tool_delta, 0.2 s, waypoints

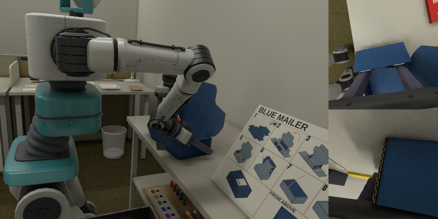R 206 415 947, 80 53 28, -36 4 93, 36. L 44 365 1132, 1 100 0, 90 -1 44, 74. Base. Camera 447, 2 27 96, 100 -8 0

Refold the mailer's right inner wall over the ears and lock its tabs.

R506499508500499499500 L501499510501501500501 B500500500
